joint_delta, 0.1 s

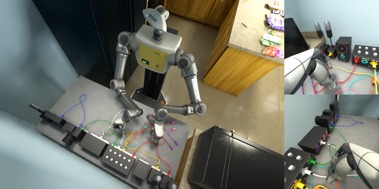R joints 40 3 -47 85 0 -108 155, 670 -4 108, 50 30 -81, 2 -94 -34, 10, tips 17 32 122, 18 70 124, 7 47 80, -11 43 71. L joints 25 43 -42 125 9 -95 108, 600 240 164, 26 -27 -93, -71 -71 0, 10, tips 17 -32 122, 18 -70 123, 7 -47 80, -11 -43 71. Torso joints 825. Base. Camera 837 228 1229, -44 -17 -88, -43 90 4

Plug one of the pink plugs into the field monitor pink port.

R501498499497500500501499t500500500i500500500m500500500r500500500 L498502502500501503500499t500499500i500500500m500500500r500500499 B501503505
